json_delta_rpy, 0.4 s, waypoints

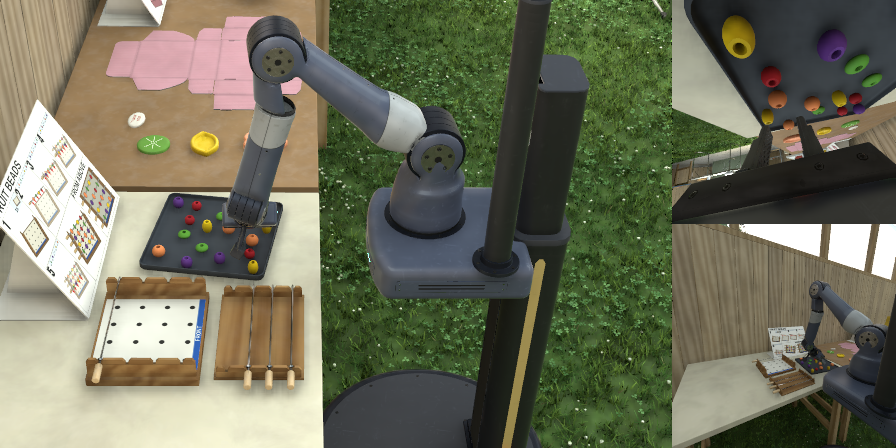R 418 -118 66, 1 -70 -71, 100 2 -1, 37. Base. Camera 316 1633 1376, -4 -80 -60, -100 3 2

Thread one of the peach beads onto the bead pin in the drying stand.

{"arm": {"position": {"x": 0.8, "y": -0.7, "z": -40.6}}, "base": {"forward": 0.1, "left": -0.1, "turn_left": 0.0}}
